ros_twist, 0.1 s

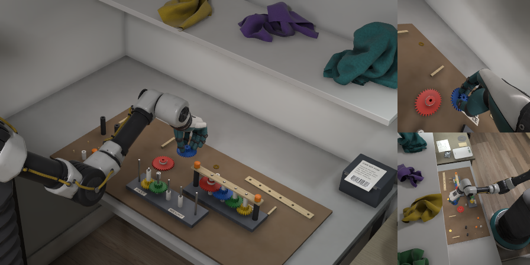R 644 -326 81, 1 -1 -100, 100 2 1, 13, tips 15 31 124, 21 58 125, 4 61 126, -13 54 122, -28 57 109. Base. Camera -702 -1038 1263, 72 36 -60, 48 -88 5

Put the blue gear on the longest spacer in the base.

twist: {linear: {x: -0.209, y: -0.048, z: 0.090}, angular: {x: 0.03, y: -0.01, z: 0.10}}
gripper: {position: 0.000}
thumb: {thumb_x: 0.000, thumb_y: 0.000, thumb_z: 0.000}
index: {index_x: 0.001, index_y: -0.011, index_z: 0.000}
middle: {middle_x: 0.000, middle_y: 0.000, middle_z: 0.000}
ring: {ring_x: 0.000, ring_y: 0.000, ring_z: 0.000}
little: {little_x: -0.001, little_y: -0.009, little_z: 0.000}
cmd_vel: {linear: {x: 0.000, y: 0.000}, angular: {z: 0.00}}
